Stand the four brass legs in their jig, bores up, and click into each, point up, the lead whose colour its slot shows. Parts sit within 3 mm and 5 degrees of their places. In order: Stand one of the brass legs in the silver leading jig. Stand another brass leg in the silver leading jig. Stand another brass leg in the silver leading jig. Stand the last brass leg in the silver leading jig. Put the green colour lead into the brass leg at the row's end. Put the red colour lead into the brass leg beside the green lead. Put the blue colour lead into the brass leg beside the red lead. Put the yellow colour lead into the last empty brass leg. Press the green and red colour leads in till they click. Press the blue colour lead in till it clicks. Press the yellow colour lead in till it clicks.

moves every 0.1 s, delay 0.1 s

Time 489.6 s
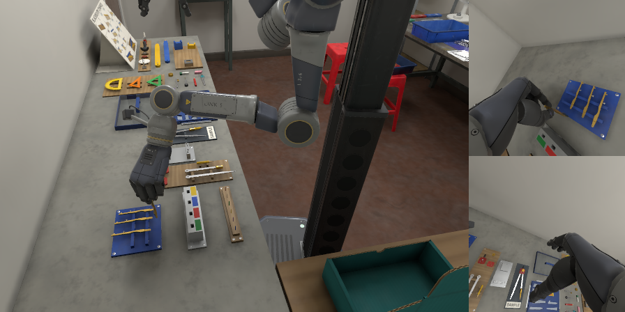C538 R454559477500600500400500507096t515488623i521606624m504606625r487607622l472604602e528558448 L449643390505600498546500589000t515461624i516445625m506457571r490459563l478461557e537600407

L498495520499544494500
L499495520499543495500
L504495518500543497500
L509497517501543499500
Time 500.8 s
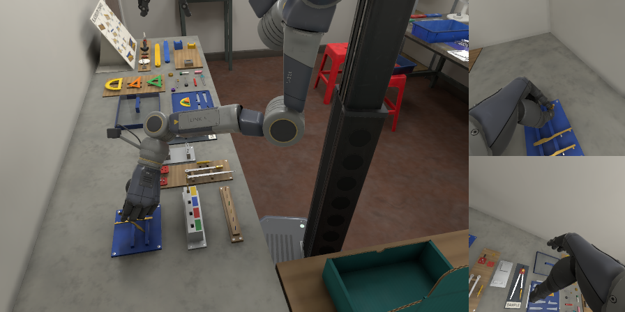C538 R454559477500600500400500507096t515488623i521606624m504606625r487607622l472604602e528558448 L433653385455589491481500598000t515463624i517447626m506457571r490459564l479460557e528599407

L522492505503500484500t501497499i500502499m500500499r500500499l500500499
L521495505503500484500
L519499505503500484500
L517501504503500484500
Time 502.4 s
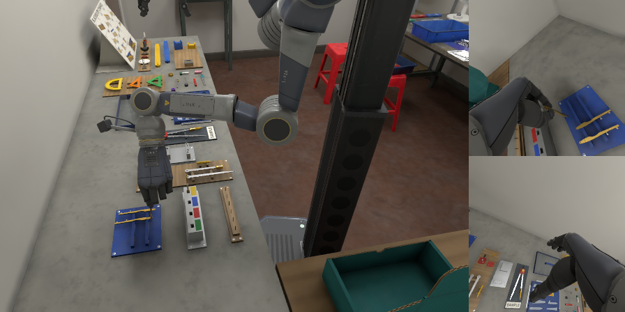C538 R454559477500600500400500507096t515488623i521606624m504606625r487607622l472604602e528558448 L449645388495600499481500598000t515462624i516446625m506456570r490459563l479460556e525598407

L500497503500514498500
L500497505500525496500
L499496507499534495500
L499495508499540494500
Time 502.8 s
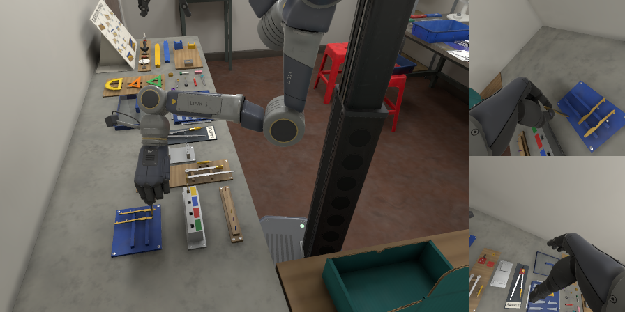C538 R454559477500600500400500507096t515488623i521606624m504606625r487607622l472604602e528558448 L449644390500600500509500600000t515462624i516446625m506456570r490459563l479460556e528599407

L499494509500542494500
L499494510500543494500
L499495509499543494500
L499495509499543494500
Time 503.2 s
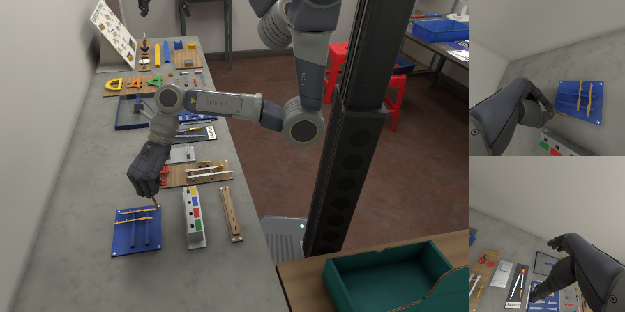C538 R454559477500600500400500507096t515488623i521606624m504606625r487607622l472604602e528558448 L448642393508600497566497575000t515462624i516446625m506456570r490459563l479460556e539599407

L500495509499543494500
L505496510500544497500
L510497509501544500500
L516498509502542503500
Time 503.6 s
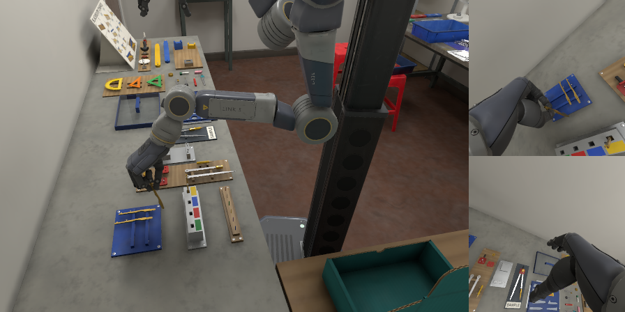C538 R454559477500600500400500507096t515488623i521606624m504606625r487607622l472604602e528558448 L449640397510599490598492520000t515462624i516446625m506456570r490459563l479460556e545599409

L520499509504541505500
L522500508504542506500
L522500508504543507500
L521500509505544507500
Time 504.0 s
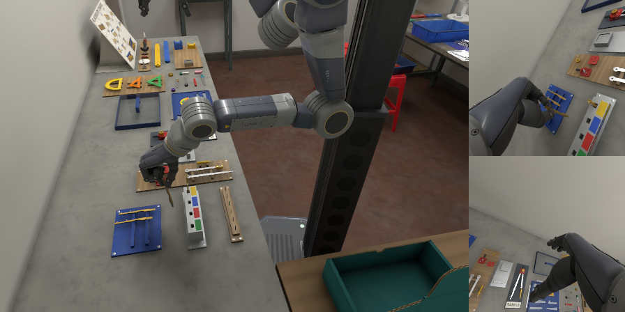C538 R454559477500600500400500507096t515488623i521606624m504606625r487607622l472604602e528558448 L457640400497600492591499459000t515462624i516446625m506456570r490459563l479460556e553597413

L521500509505544506500
L520500508504543506500
L519500508504540506500
L515500507504531504500
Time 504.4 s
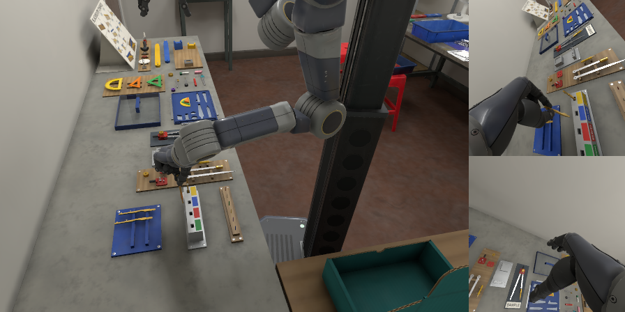C538 R454559477500600500400500507096t515488623i521606624m504606625r487607622l472604602e528558448 L464640404485599504548511413000t515462624i516446625m506456570r490459563l479460556e549598413

L511500505503521502500
L506500503501511500500
hold
hold
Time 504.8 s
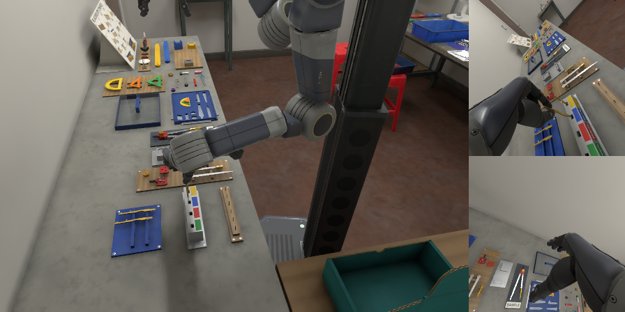C538 R454559477500600500400500507096t515488623i521606624m504606625r487607622l472604602e528558448 L468641406484598511523515404000t515462624i516446625m506456570r490459563l479460556e543599412

hold
L502501501
L503502502499500500500
L503504502
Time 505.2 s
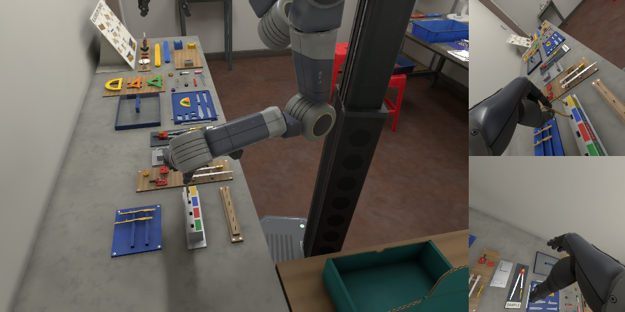C538 R454559477500600500400500507096t515488623i521606624m504606625r487607622l472604602e528558448 L468641406484598511523515404000t515462624i516446625m506456570r490459563l479460556e543599412

L502504502
L501504501
L501504501
hold
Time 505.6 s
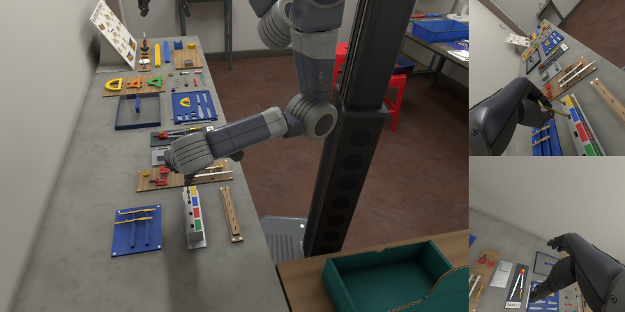C538 R454559477500600500400500507096t515488623i521606624m504606625r487607622l472604602e528558448 L468643406484598511523514404000t515462624i516446625m506456570r490459563l479460556e544599412

hold
hold
L501503501
L501507501
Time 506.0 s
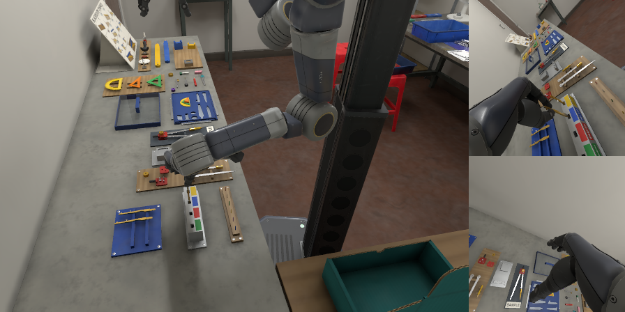C538 R454559477500600500400500507096t515488623i521606624m504606625r487607622l472604602e528558448 L468644406484598511523514404000t515462624i516446625m506456570r490459563l479460556e544599412

L501512501
L501516501500500499500
L501514501
L500509501499499499500
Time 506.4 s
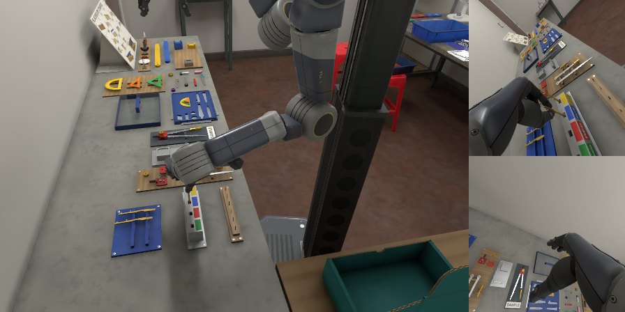C538 R454559477500600500400500507096t515488623i521606624m504606625r487607622l472604602e528558448 L469650406486598511524514404000t515462624i516446625m506456570r490459563l479460556e544599412

L501504501
hold
hold
hold
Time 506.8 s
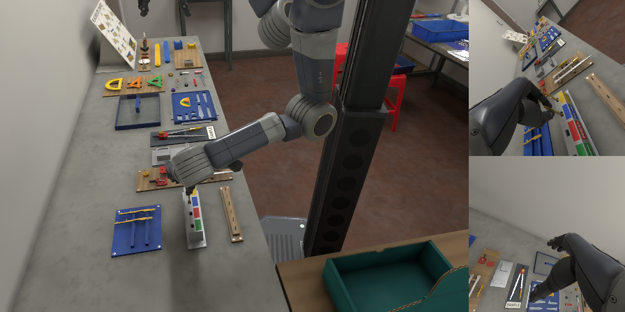C538 R454559477500600500400500507096t515488623i521606624m504606625r487607622l472604602e528558448 L469652406486599510525513404000t515462624i516446625m506456570r490459563l479460556e544599412

Lt500499500i500501500
Lt500499500i500501500
Lt500502500i500499500
Lt500503500i500497500
Lt500504500i499496500
Li499494500
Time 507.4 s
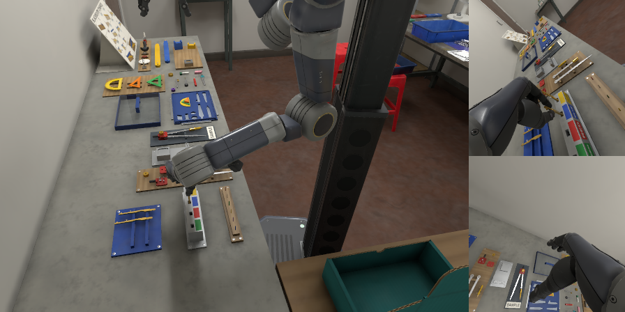C538 R454559477500600500400500507096t515488623i521606624m504606625r487607622l472604602e528558448 L469651406486599510525513404000t515465624i516445626m506457570r490459563l479460556e544599412

Lm500500502r500500502l500500502
hold
Lm500500502
Lm500500502r500500502l500500501
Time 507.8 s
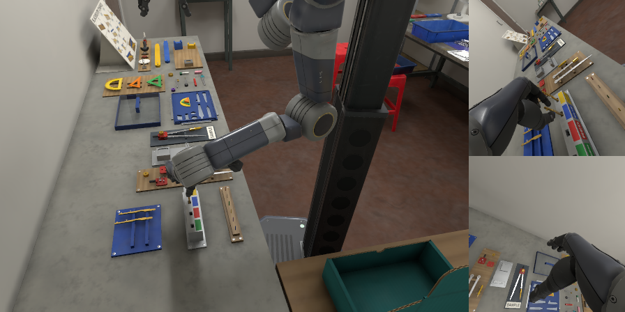C538 R454559477500600500400500507096t515488623i521606624m504606625r487607622l472604602e528558448 L469652406486599510525513404003t515467624i515440626m506456572r490459564l479460558e544599412

L499498500
L497495499
L492492498500497500500l500501501
L486490497500492499500
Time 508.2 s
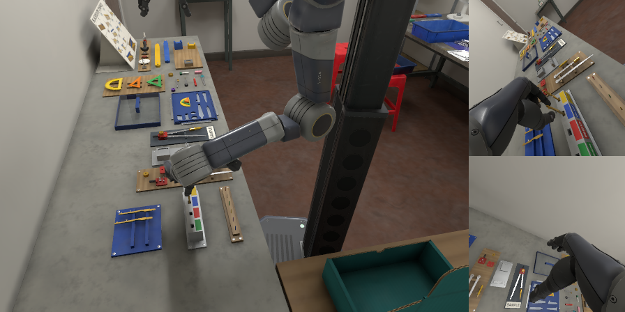C538 R454559477500600500400500507096t515488623i521606624m504606625r487607622l472604602e528558448 L467650405486599510525513404004t515467624i515439626m506456574r490459566l478460559e543599411

L482492497501483498500
L479497496501471497500
L478501496500463496500
L478502496500460495500
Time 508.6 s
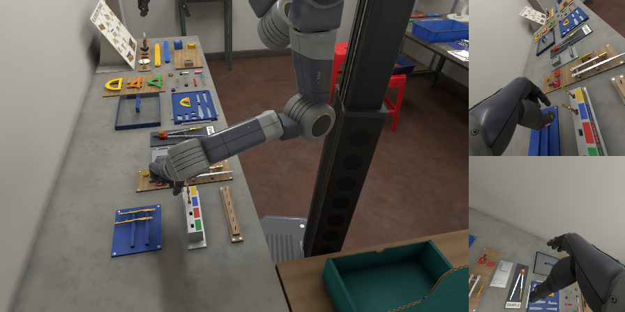C538 R454559477500600500400500507096t515488623i521606624m504606625r487607622l472604602e528558448 L459648403488599506555512418004t515467624i515439626m506456574r490459566l478461560e543599411

L478503495500459495500
L477504495500458495500
L478504495500459495500
L479503496500461496500
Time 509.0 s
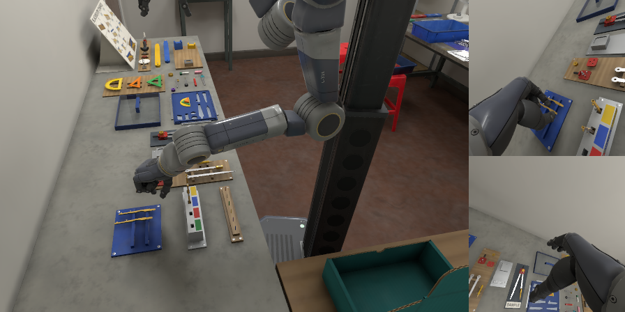C538 R454559477500600500400500507096t515488623i521606624m504606625r487607622l472604602e528558448 L449650401494600501593506465004t515467624i515439626m506456574r490459566l478461560e548598411

L480502496500463497500
L482503496501463499500
L484503496502463500500
L487504496503463503500
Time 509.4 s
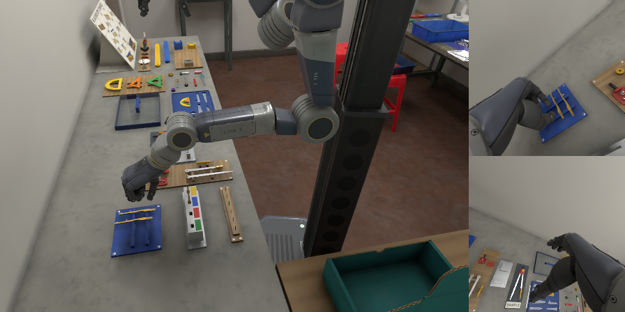C538 R454559477500600500400500507096t515488623i521606624m504606625r487607622l472604602e528558448 L440652398498600501598502520004t515467624i515439626m506456574r490459566l478461560e545599410

L489504496503462505500
L490505497503460506500
L489505496504459506500
L489506496504458507500
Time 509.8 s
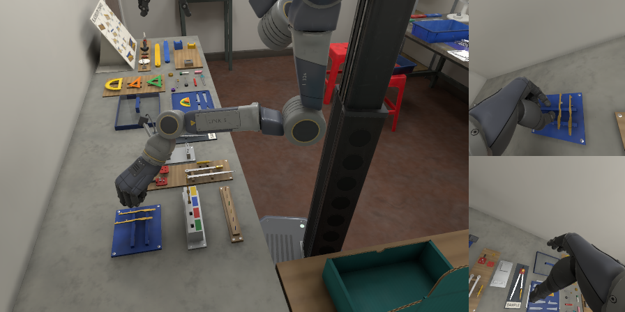C538 R454559477500600500400500507096t515488623i521606624m504606625r487607622l472604602e528558448 L435654397490599503571505570004t515467624i515439626m506456574r490459566l478461560e539599408

L489506496504458507500
L489505497504458506500e457495500
L489505497504459506500
L490509497503464506500
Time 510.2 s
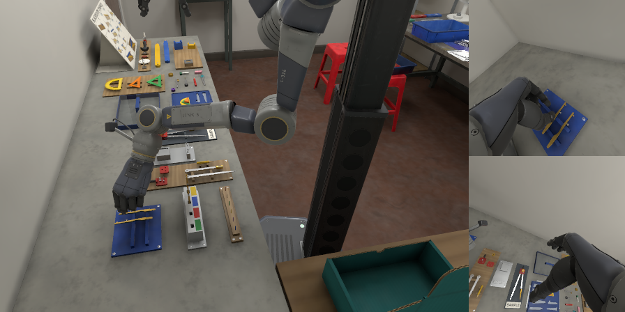C538 R454559477500600500400500507096t515488623i521606624m504606625r487607622l472604602e528559448 L429657395480598499516504599004t515467624i515439626m506456574r490459566l478461560e524598408

L490514498503471505500
L493514499502481503500
L496512500501491501500
L499508500
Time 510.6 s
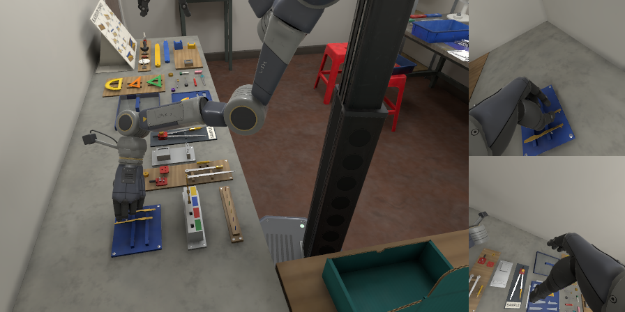C538 R454559477500600500400500507096t515488623i521606624m504606625r487607622l472604602e528559448 L425663393475597494479501598004t515467624i515439626m506456574r490459566l478461560e507594410

hold
hold
hold
L501502500
L501505500
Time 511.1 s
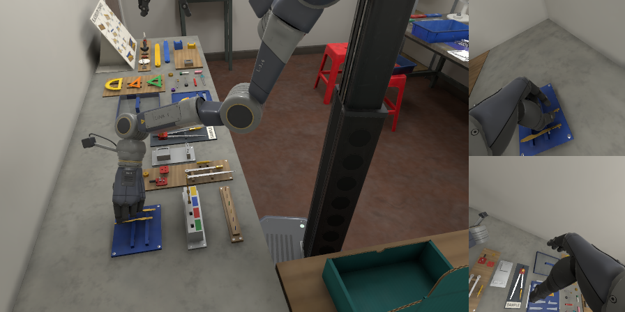C538 R454559477500600500400500507096t515488623i521606624m504606625r487607622l472604602e528559448 L424664393475597494478500598004t515467624i515439626m506456574r490459566l478461560e505593411

L501508501
L501510501500499500500
L501509501
L501505500
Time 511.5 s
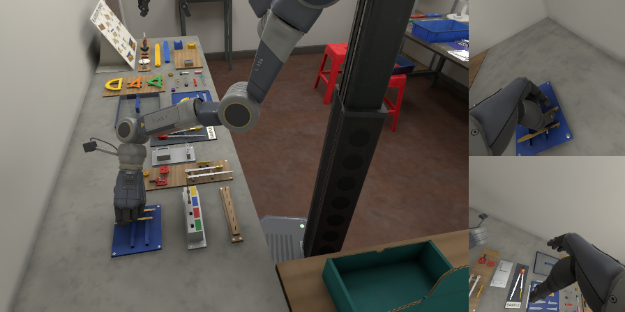C538 R454559477500600500400500507096t515488623i521606624m504606625r487607622l472604602e528559448 L424668393475597494477500597004t515467624i515439626m506456574r490459566l478461560e504592411

L501502500
hold
hold
hold
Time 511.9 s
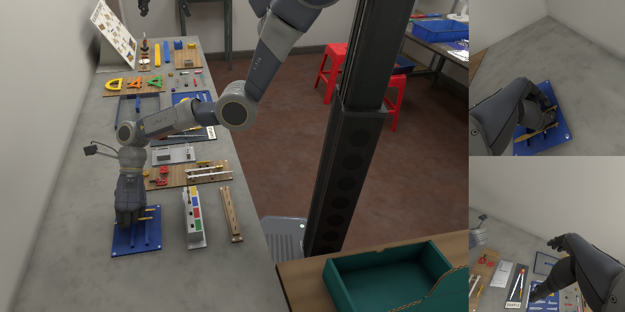C538 R454559477500600500400500507096t515488623i521606624m504606625r487607622l472604602e528559448 L424670393475597494477500597004t515467624i515439626m506456574r490459566l478461560e503591411

Lt500496500i501506500
hold
Lt500496500i501506500
Lt500496500i501506499
Lt499496500
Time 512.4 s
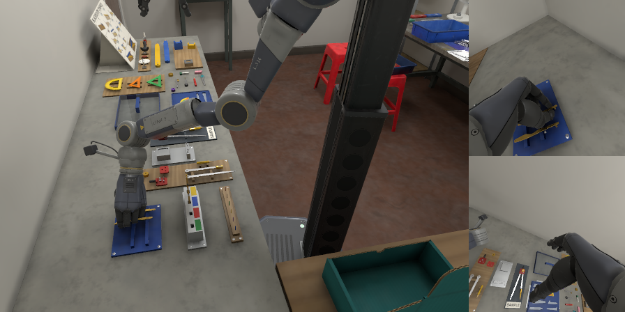C538 R454559477500600500400500507096t515488623i521606624m504606625r487607622l472604602e528559448 L424670393475597494477500597000t515463624i516445626m506456574r490459566l478461560e503591411

Lt500499499i500502499
Lt500498499i500503499m500500499r500500499l501499499
Lm500500498r500500498l501499498
L501498501499501505500t500497499m500500497r500500497
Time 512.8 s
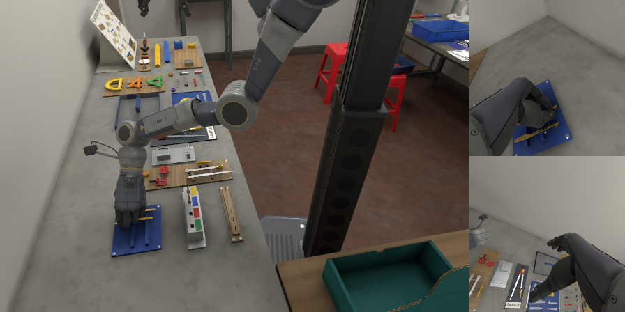C538 R454559477500600500400500507096t515488623i521606624m504606625r487607622l472604602e528559448 L424670393475597494477500597000t515463624i516446626m506456573r490459566l479461559e503591411

L502495502498501512500l500500498
L500493501497501517500
L495492500496502519500
L493491500496502519500
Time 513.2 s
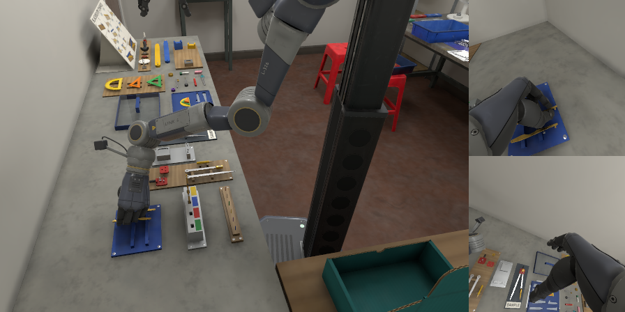C538 R454559477500600500400500507096t515488623i521606624m504606625r487607622l472604602e528559448 L423668393458590491479500598000t515463624i516447626m507456571r490459563l479461557e510595410

L493491500496501519500
L497492501497501515500
L502493502498500509500
L507493502499500504500
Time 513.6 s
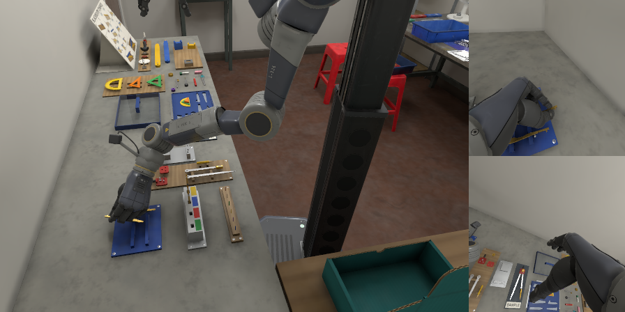C538 R454559477500600500400500507096t515488623i521606624m504606625r487607622l472604602e528558448 L420664393437577488481500598000t515463624i516447626m507456571r490459563l479461557e516597409

L511491502
L513488502500500497500
L513484503501500492500
L514481503502500488500
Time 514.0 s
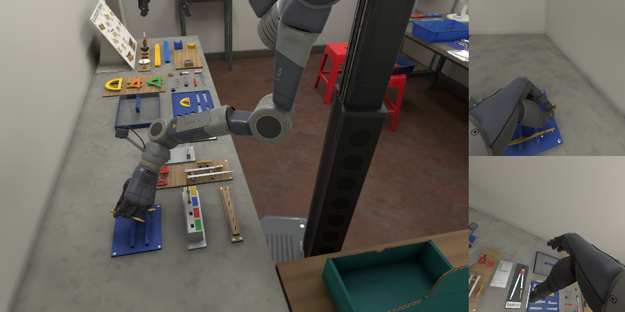C538 R454559477500600500400500507096t515488623i521606624m504606625r487607622l472604602e528558448 L424659394438578488480500598000t515463624i516447626m507456571r490459563l479461557e522598408

L516482504503500485500
L518484504503500484500
L520487504503500484500
L521491505503500484500
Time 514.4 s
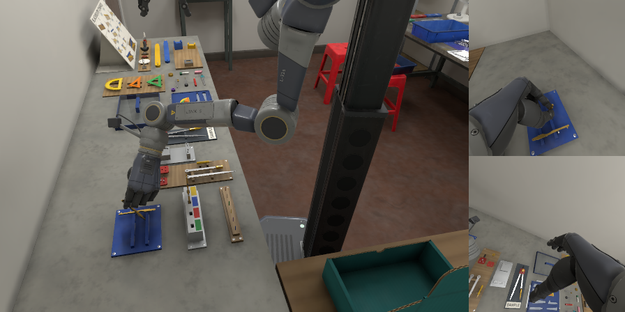C538 R454559477500600500400500507096t515488623i521606624m504606625r487607622l472604602e528558448 L432653395457590492481500598000t515463624i516447626m507456571r490459563l479461557e524599408

L522494505503500484500
L520497505503500484500
L518500504503500484500t501497499r500500499
L515502503503500484500
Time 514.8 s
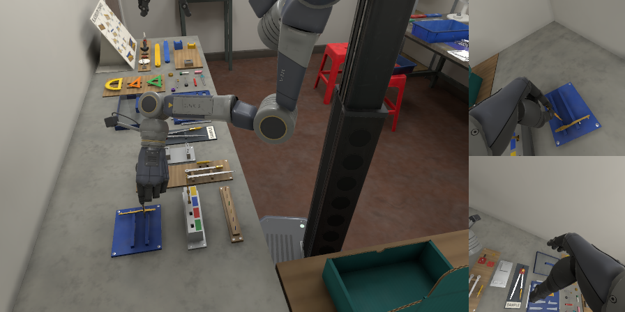C538 R454559477500600500400500507096t515488623i521606624m504606625r487607622l472604602e528558448 L442651397480598496481500598000t515463624i516447626m507456571r490459563l479461557e524599409

L511502502503500484500
L508498502502500489500
L505489501
L503483501499500501500
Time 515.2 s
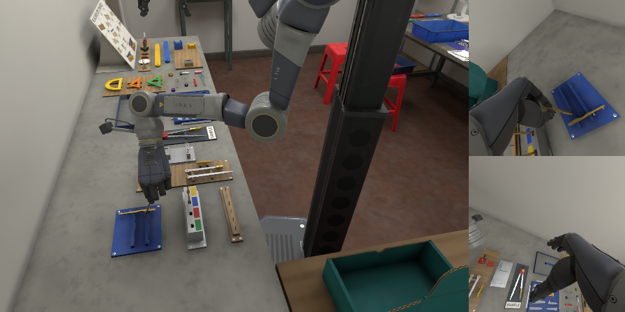C538 R454559477500600500400500507096t515488623i521606624m504606625r487607622l472604602e528558448 L447651398499600500481500598000t515462624i516447626m507456571r491460562l479461557e519598409

L503482501499499503500
L502486501499500503500
L501493501500500502500
L500498501500500501500
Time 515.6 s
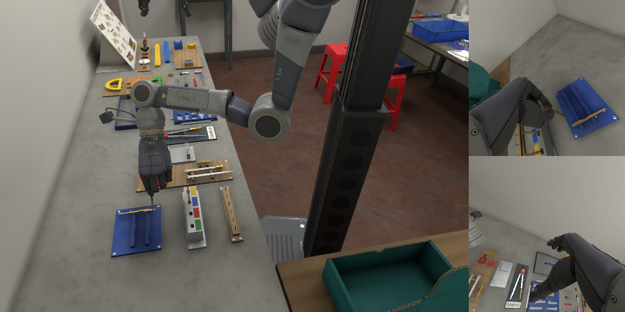C538 R454559477500600500400500507096t515488623i521606624m504606625r487607622l472604602e528558448 L447645398495600499481500598000t515462624i516447626m507456571r491460562l479461557e521598409

hold
hold
hold
L502499500500506499500
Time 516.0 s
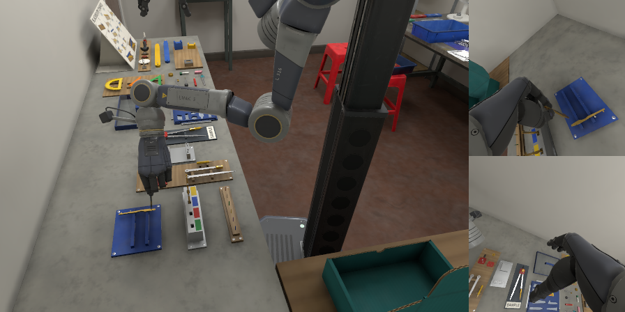C538 R454559477500600500400500507096t515488623i521606624m504606625r487607622l472604602e528558448 L447645398495600499480500598000t515462624i516447626m507456571r491460562l479461557e521598409

L502498499500514498500
L501496497500525496500
L501495496499534495500
L502495496499540494500
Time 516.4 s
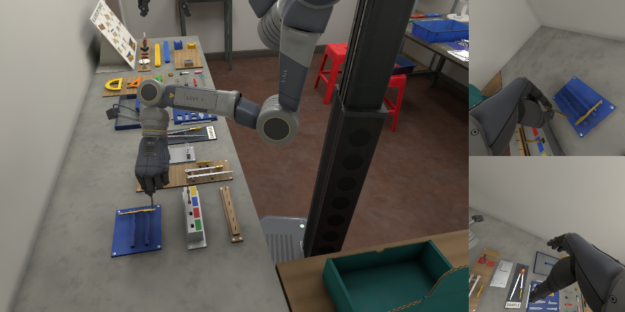C538 R454559477500600500400500507096t515488623i521606624m504606625r487607622l472604602e528558448 L447644397500600500508500600000t515462624i516447626m507456571r491460562l479461557e525599408

L502495497500542493500
L501495497500543493500
L501495496499543493500
L502495496499543494500
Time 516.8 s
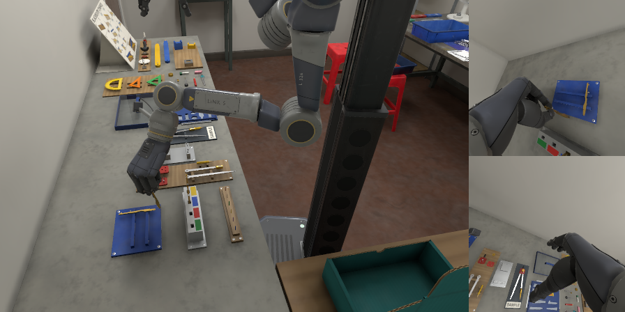C538 R454559477500600500400500507096t515488623i521606624m504606625r487607622l472604602e528558448 L448642395509600497566496575000t515462624i516447626m507456571r491460562l479461557e537600407

L503495497500543494500
L508496498500543497500
L513497500501543500500
L518498501502542503500
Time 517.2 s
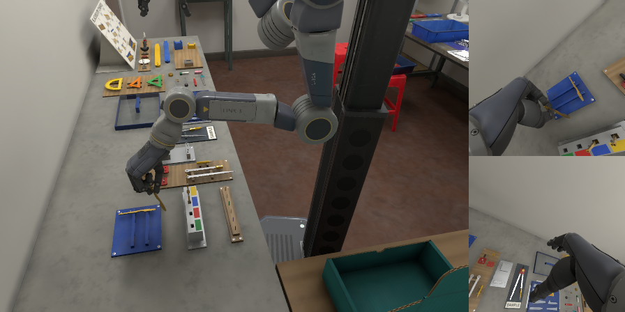C538 R454559477500600500400500507096t515488623i521606624m504606625r487607622l472604602e528558448 L450640394512599490597491521000t515462624i516447626m507456571r491460562l479461557e545599409

L521499502503541505500
L522500502504541506500
L522500502504542507500
L522500502505542507500
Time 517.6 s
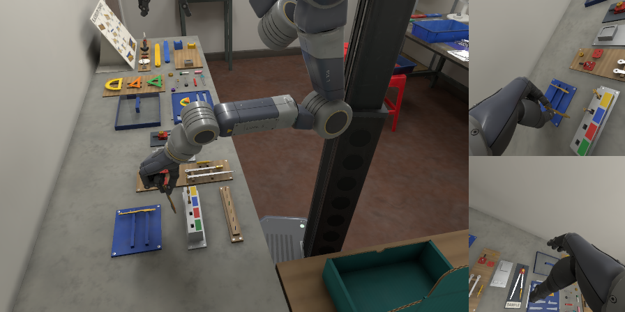C538 R454559477500600500400500507096t515488623i521606624m504606625r487607622l472604602e528558448 L458640394498600491592498461000t515462624i516447626m507456571r491460562l479461557e552598413

L522501502505543507500
L521500502505542506500
L521500502504540506500
L517500502503532504500
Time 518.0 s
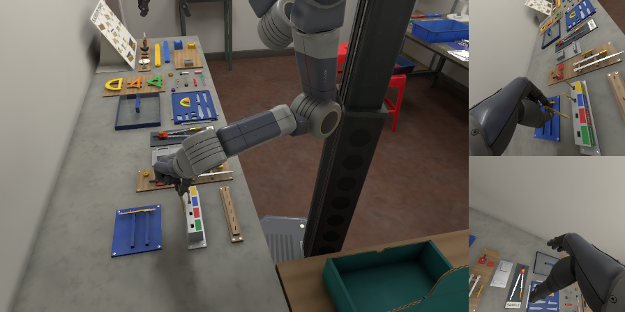C538 R454559477500600500400500507096t515488623i521606624m504606625r487607622l472604602e528558448 L466641395485599503552510415000t515462624i516447626m507456571r491460562l479461557e547599413

L512500502503522502500
L506499501502512501500
L503499501
hold
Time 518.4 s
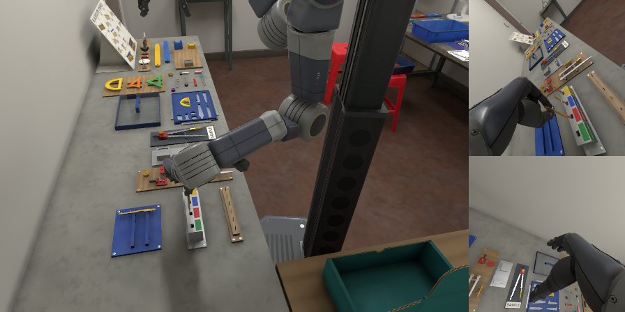C538 R454559477500600500400500507096t515488623i521606624m504606625r487607622l472604602e528558448 L470641395483598511526515405000t515462624i516447626m507456571r491460562l479461557e539599411

hold
L501501502501500498500
L501503502502499497500
L501503502
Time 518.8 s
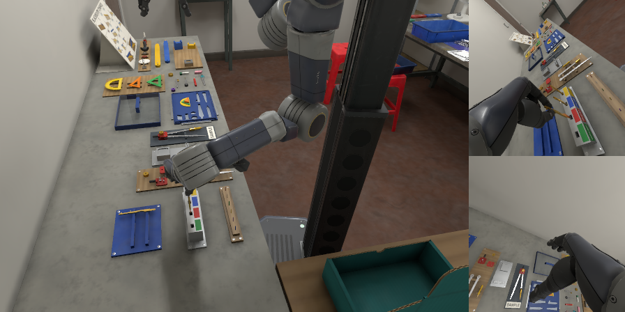C538 R454559477500600500400500507096t515488623i521606624m504606625r487607622l472604602e528558448 L470641395485598512526516405000t515462624i516447626m507456571r491460562l479461557e539599411

L501503501501499499500
L501504502
L501504501
L502503501
